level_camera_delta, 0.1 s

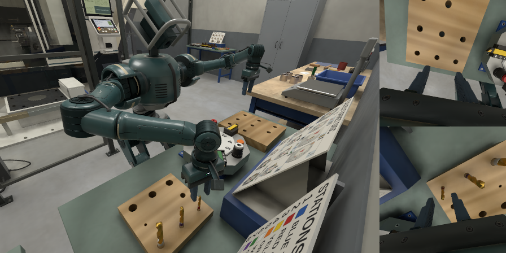R 50 437 343, -1 100 0, -87 0 -50, 36. L 330 312 921, -1 100 0, -71 0 -70, 53. Base. Camera 1350, 2 51 86, 100 -4 0

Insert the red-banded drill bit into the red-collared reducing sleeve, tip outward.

R500529500500500500486 L500500499 B500500500
